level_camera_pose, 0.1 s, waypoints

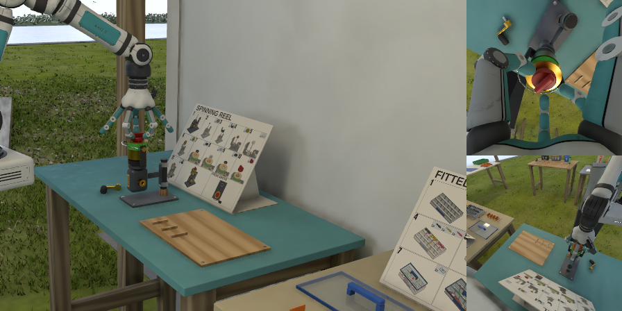R -276 446 1849, 0 100 -1, 26 0 -97, 53, tips 0 -34 135, 107 -35 134, 20 28 136, -20 28 136, -105 -35 136. Camera 655, 1 26 97, 100 -4 0
R431612712500600499526500403053t500500500i500500500m500500500r500500500l500500500

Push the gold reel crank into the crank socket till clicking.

R431607712500600499526499403054i505499496m501500500l496499497
